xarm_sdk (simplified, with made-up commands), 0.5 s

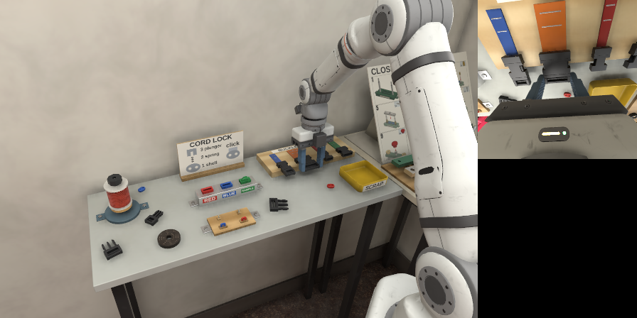R 429 -387 36, -9 7 -99, -60 -80 0, 50. Camera 187 435 610, 43 -71 -55, -86 -51 -1
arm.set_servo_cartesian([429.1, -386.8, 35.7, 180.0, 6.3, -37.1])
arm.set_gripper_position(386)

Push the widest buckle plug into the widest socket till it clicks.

arm.set_servo_cartesian([428.3, -386.3, 35.5, 179.9, 6.4, -37.0])
arm.set_gripper_position(486)
